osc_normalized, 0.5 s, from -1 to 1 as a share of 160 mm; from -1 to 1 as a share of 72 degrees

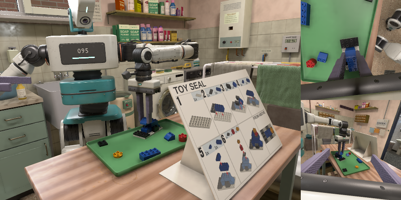R 423 -192 257, 9 99 -7, 100 -9 0, 128. L 386 237 69, -1 0 -100, -76 -65 1, 30. Base. Camera 1170 96 358, -95 20 -25, 22 98 -4

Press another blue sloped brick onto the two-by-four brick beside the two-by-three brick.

[0.000, 0.000, 0.000, 0.000, 0.000, 0.000, -1.00, -0.003, 0.009, -0.062, 0.000, 0.000, 0.000, 0.98, 0.000, 0.000, 0.000]
